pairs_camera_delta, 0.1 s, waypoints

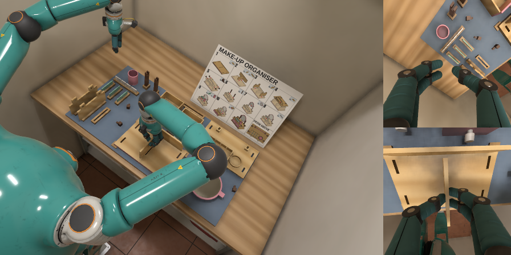R -161 50 1031, -11 57 81, 83 50 -24, 0, tips 0 -9 144, 12 8 146, -12 8 146. L -306 -329 1067, -18 52 84, 8 86 -51, 16, tips 0 17 145, 12 -16 146, -12 -16 146. Base. Camera 1020, 17 -52 -84

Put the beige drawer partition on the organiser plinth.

R: position x=+2 y=+0 z=+12 thumb thumb_x=+0 thumb_y=+26 thumb_z=-16 index index_x=+0 index_y=-23 index_z=-13 middle middle_x=+0 middle_y=-23 middle_z=-13 | L: position x=+0 y=+0 z=+0 rotation rx=-0.3 ry=+0.4 rz=+0.3 grip=-1 thumb thumb_x=+0 thumb_y=+0 thumb_z=+0 index index_x=+0 index_y=+0 index_z=+0 middle middle_x=+0 middle_y=+1 middle_z=+0 | base forward=+0 left=+0 turn_left=+0.0
